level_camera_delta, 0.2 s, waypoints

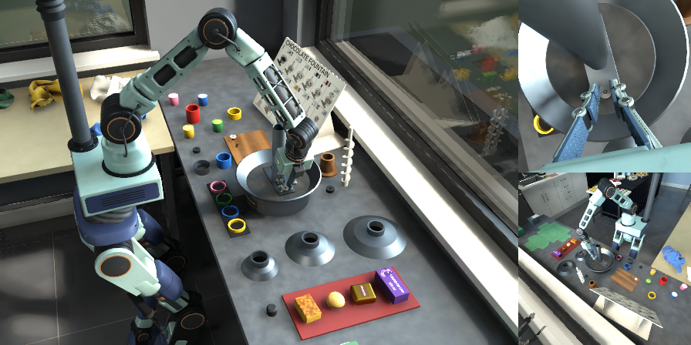R 80 1111 1356, -13 93 35, 95 0 33, 21. Base. Camera 1971, 0 62 79, 100 0 0

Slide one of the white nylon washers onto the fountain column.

R500500501500500500523 B500500500
